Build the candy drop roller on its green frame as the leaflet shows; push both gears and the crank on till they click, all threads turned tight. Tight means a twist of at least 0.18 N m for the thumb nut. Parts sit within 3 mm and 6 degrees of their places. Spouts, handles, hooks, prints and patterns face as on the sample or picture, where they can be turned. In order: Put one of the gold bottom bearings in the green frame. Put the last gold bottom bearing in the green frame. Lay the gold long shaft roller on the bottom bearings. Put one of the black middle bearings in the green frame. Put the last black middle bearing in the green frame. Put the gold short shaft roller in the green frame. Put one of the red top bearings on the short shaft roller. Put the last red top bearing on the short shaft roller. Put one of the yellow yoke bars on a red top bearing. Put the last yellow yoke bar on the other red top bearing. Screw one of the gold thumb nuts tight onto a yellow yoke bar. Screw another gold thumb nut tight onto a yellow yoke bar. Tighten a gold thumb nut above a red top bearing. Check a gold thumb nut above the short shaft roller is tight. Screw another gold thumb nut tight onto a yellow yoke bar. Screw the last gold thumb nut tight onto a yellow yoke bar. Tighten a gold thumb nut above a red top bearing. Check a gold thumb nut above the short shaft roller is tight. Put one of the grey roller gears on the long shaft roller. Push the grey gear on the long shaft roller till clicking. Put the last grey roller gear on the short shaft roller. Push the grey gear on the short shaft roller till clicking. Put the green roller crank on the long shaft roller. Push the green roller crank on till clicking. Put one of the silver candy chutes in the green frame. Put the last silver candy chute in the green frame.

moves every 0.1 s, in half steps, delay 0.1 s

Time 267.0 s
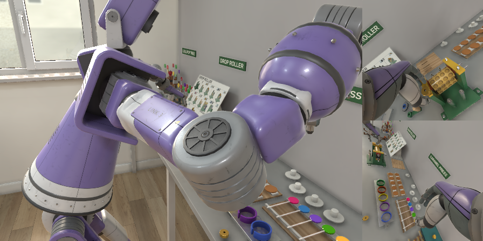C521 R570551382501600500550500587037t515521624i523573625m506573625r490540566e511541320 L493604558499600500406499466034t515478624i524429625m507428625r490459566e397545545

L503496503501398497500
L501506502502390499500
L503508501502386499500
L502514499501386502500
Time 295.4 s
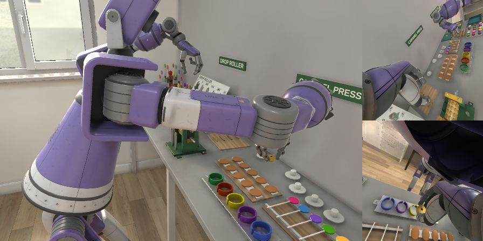C521 R571595428499600500400499494018t515531624i524565625m506565624r490542556e547548381 L510551546500600500406500533033t515478624i524429625m506429625r490460566e421534554

hold
hold
hold
B500501500
B499504500
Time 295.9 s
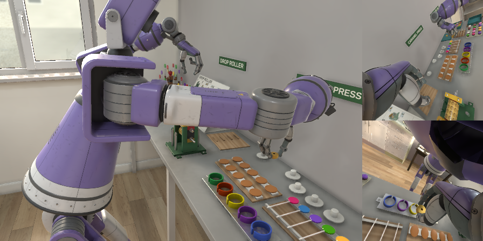C521 R572594429500600500400500491018t515531624i524565625m506565624r490542556e547546383 L510551546500600500406500533033t515478624i524429625m506429625r490460566e421534554

B499507500
B499511500
B499513500
B498516500
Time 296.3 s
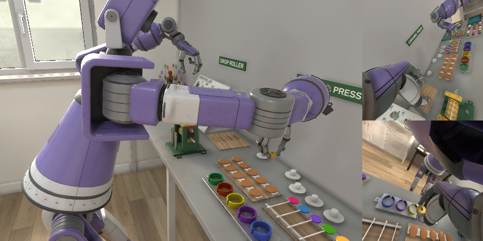C521 R571594431500600500400500491018t515531624i524565625m506565624r490542556e546546386 L508551548500600500406500533033t515478624i524429625m506429625r490460566e420534556

B497519500
B497521500
R498498501 B497524500
B497526500
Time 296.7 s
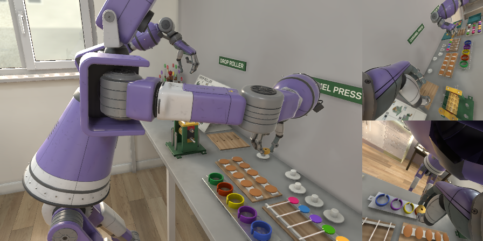C521 R567594438500600500400500491018t515531624i524565625m506565624r490542556e543546392 L505551555500600500406500533033t515478624i524429625m506429625r490460566e417534563

B496529499
B496531499
B496533500
B496535500
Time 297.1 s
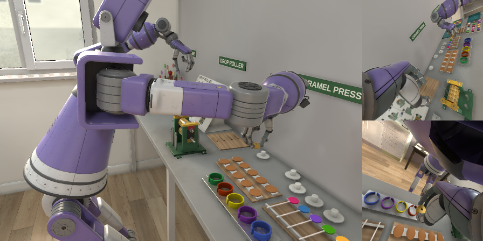C521 R562594448500600500400500491018t515531624i524565625m506565624r490542556e537546402 L500551565500600500406500533033t515478624i524429625m506429625r490460566e412534573

B495536500
B495538499
B495540500
B495541500
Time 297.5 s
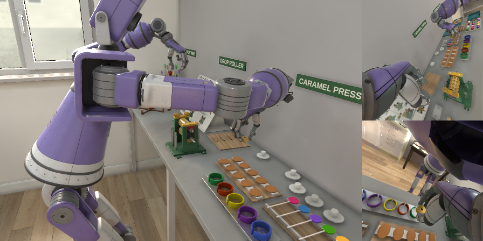C521 R555594461500600500400500491018t515531624i524565625m506565624r490542556e530546415 L493551578500600500406500533033t515478624i524429625m506429625r490460566e405534586

B495541500
B495541499
B495542499
B495543500
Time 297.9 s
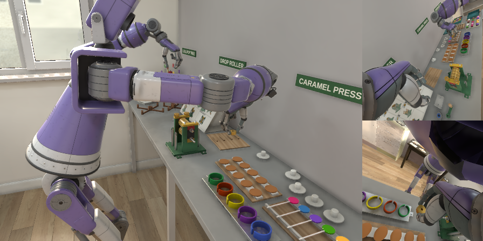C521 R548594476500600500400500491018t515531624i524565625m506565624r490542556e523546430 L486551593500600500406500534033t515478624i524429625m506429625r490460566e397534601

B494543500
B494542500
B495541499
B495541500
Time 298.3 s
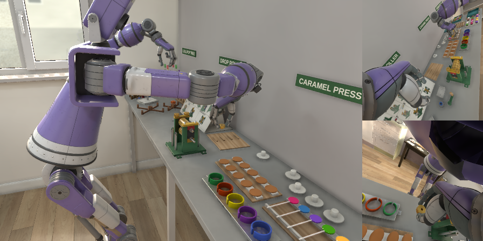C521 R539594492500600499400500491018t515531624i524565625m506565624r490542556e515546446 L478551609500600500406500534033t515478624i524429625m506429625r490460566e389534617

B495540500
B495539500
B495538499
B495537499
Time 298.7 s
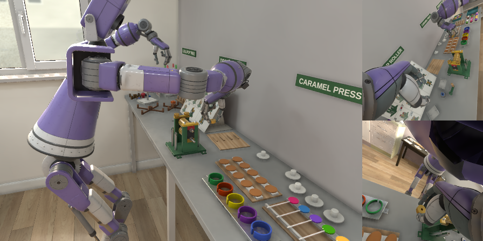C521 R532594506500600500400500492018t515531624i524565625m506565624r490542556e507546460 L470551624500600500406500534033t515478624i524429625m506429625r490460566e382534632

B496534500
B496533500
L500500500 B496531500
B497528500
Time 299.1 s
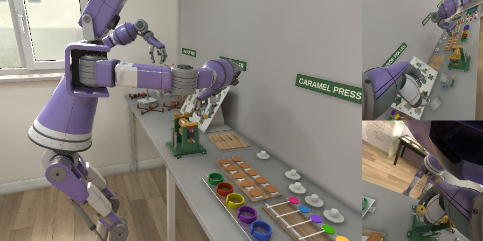C521 R526594519500600500400500492018t515531624i524565625m506565624r490542556e500546473 L464551637500600500406500534033t515478624i524429625m506429625r490460566e376534645

B497526500
B497524500
B497521499
B498518500
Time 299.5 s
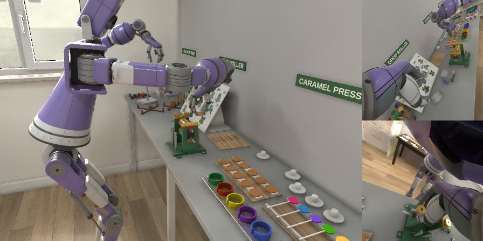C521 R521594529500600500400500492018t515531624i524565625m506565624r490542556e496546483 L459551646500600500406500534033t515478624i524429625m506429625r490460566e371534655

B498515500
B498513500
B499510500
B499507500
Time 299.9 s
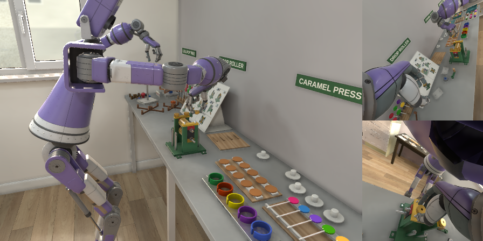C521 R518594535500600500400500492018t515531624i524565625m506565624r490542556e492546489 L456551652500600500406500534033t515478624i524429625m506429625r490460566e368534661

hold
hold
hold
R499508498
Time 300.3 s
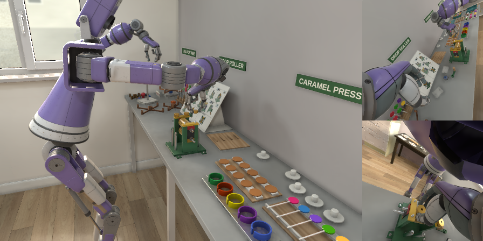C521 R517594536500600500400500492018t515531624i524565625m506565624r490542556e492546491 L455551654500600500406500534033t515478624i524429625m506429625r490460566e367534662

R499518498500498500500e499500496
R499528498e499498498
R499528498e500496500
R500520500e500498500
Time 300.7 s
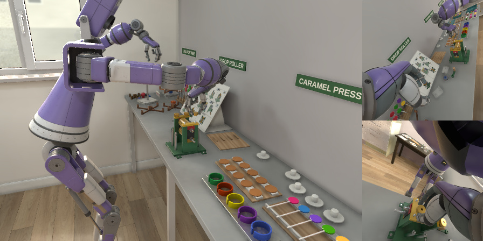C521 R517598536500600500400500491018t515531624i524565625m506565624r490542556e492546490 L455551654500600500406500534033t515478624i524429625m506429625r490460566e367534662

R500506500
hold
hold
hold
